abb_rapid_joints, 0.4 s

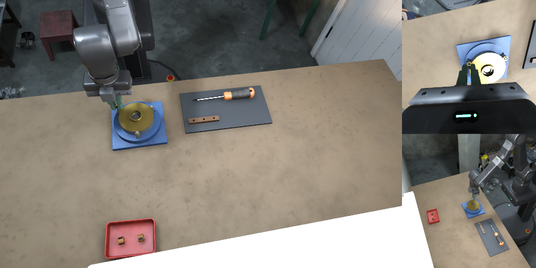R joints -8 35 95 0 49 -167, 514 -2 87, 0 0 -100, 8 100 0, 7. Torso joints 420. Base. Camera 986 120 750, -46 13 -88, 18 98 6
MoveAbsJ [-8.0,34.9,95.4,0.0,49.5,-167.3], vmax, fine, tool0;
g_MoveTo 7.4;
Set_torso [420.0];
Set_base [0.0,0.0,0.0];

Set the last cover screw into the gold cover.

MoveAbsJ [-8.1,35.2,95.5,0.0,49.2,-167.2], vmax, fine, tool0;
g_MoveTo 0.0;
Set_base [-0.1,-0.1,0.0];
